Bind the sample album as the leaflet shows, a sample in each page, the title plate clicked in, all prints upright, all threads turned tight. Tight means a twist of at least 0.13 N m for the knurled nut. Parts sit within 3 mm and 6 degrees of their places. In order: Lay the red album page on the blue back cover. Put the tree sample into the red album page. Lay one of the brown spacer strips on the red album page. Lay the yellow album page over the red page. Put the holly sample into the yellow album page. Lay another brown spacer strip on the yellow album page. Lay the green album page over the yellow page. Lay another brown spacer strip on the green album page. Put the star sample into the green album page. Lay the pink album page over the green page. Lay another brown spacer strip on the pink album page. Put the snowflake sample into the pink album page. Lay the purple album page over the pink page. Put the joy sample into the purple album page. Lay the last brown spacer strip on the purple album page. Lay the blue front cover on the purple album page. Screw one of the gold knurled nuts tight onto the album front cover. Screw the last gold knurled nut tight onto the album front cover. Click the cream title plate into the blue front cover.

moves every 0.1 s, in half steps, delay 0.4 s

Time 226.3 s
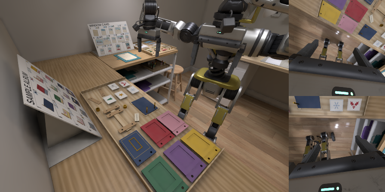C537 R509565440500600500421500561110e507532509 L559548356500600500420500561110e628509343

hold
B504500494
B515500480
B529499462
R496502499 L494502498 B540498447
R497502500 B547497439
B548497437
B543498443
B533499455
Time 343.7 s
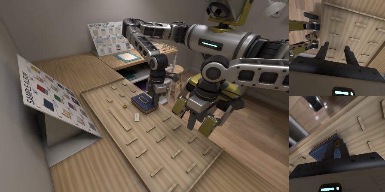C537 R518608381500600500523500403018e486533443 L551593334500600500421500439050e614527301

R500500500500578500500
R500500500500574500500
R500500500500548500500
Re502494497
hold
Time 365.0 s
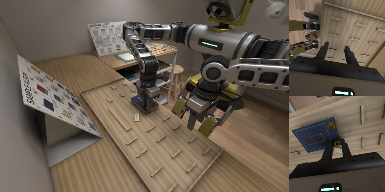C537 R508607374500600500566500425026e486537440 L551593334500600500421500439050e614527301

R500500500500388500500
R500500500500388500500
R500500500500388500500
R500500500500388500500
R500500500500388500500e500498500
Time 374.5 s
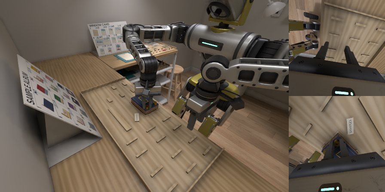C537 R508607374500600500401500489018e486540441 L551593334500600500421500439050e614527301

R500500500500586500500
R500500500500608500500
R500500500500612500500
R500500500500612500500
R500500500500612500500
R500500500500612500500
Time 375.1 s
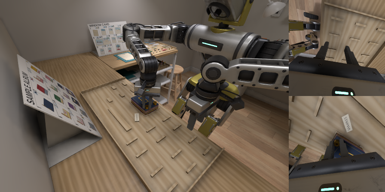C537 R508607374500600500402500521018e486539441 L551593334500600500421500439050e614527301

R500500500500612500500e501492498
R500500500500612500500
R500500500500612500500
R500500500500612500500
R500500500500612500500
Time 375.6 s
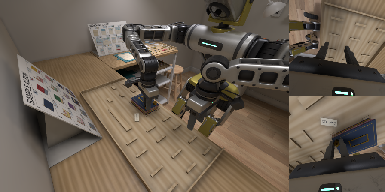C537 R508608374500600500458500591018e486539441 L551593334500600500421500439050e614527301

R500500500500612500500
R500500500500612500500
R500500500500612500500e501492498
R500500500500612500500
R500500500500612500500
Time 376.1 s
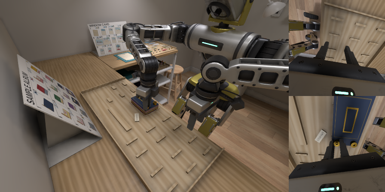C537 R508608374500600500564500577018e486538441 L551593334500600500421500439050e614527301

R500500500500612500500
R500500500498612499500
R500500500498612499500
R500500500500612500500e501496498
R500500500500612500500
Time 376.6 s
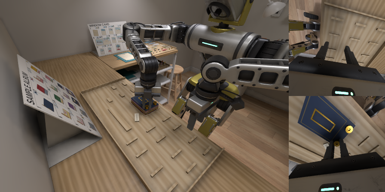C537 R508608374500600500600500496018e486538440 L551593334500600500421500439050e614527301

R500500500498612499500
R500500500498612499500
R500500500500612500500e501492498
R500500500500612500500
R500500500498612499500
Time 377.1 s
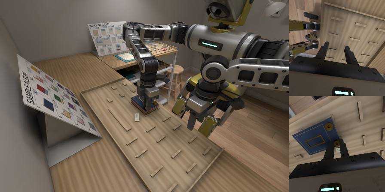C537 R508608374500600500539500408018e486537440 L551593334500600500421500439050e614527301

R500500500500606500500
R500500500500568500500
hold
R500500500500504500500
hold
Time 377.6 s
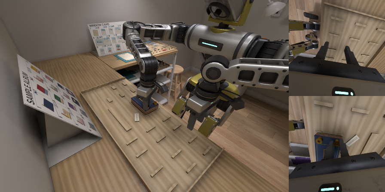C537 R508608374500600500442500419018e486536440 L551593334500600500421500439050e614527301

R500500500500500500510
R500500500500500500508
hold
hold
R500500500500492500500
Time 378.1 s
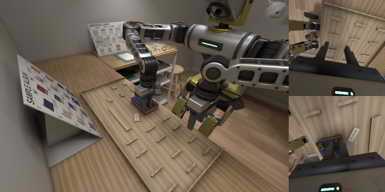C537 R508608374500600500420500440018e486536440 L551593334500600500421500439050e614527301

R500500500500458500500
R500500500500420500500
R500500500500402500500
R500500500500398500500e500498500
R500500500500398500500
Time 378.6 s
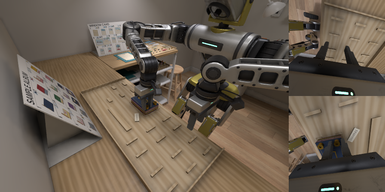C537 R508608374500600500424500435026e486536440 L551593334500600500421500439050e614527301

R500500500500398500500
R500500500500398500500
R500500500500398500500
R500500500500396500500
R500500500500396500500
